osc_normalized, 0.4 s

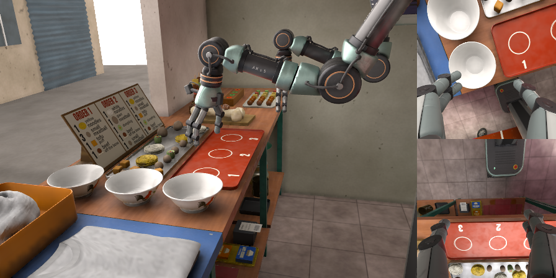R 389 -223 1041, 0 0 -100, 0 100 0, 126, tips 0 -75 146, 12 74 147, -12 74 147. L 573 192 1053, 17 -6 -98, -38 -93 -1, 93, tips 0 58 146, 12 -52 147, -12 -52 147. Base. Camera 283 1120 1380, 27 -90 -33, -96 -27 -5

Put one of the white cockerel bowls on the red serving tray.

[-0.002, -0.001, 0.001, 0.000, 0.000, 0.000, -1.00, 0.000, 0.000, 0.000, 0.000, 0.000, 0.000, 0.000, 0.000, 0.000, -0.132, 0.152, -0.184, 0.087, -0.411, -0.694, -0.03, 0.000, -0.060, 0.001, 0.000, 0.086, 0.000, 0.000, 0.086, 0.000, 0.000, 0.000, 0.000]
